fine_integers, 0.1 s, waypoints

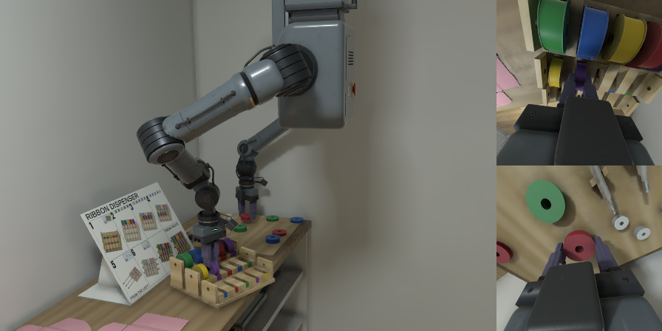R 391 -534 48, 1 1 -100, 87 -49 0, 57. L 316 81 91, 0 0 -100, -47 -88 0, 18. Base. Camera -230 1409 677, 29 -94 -20, -96 -29 -3
39082,-53383,4782,-27071,-15867,-231,5689,31621,8079,9115,-30478,7566,55,1764,0,0,0

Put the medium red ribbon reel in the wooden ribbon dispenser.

38492,-51472,7782,-26507,-15532,-1698,4690,31601,8017,9118,-30552,7590,-28,2564,-14,42,0
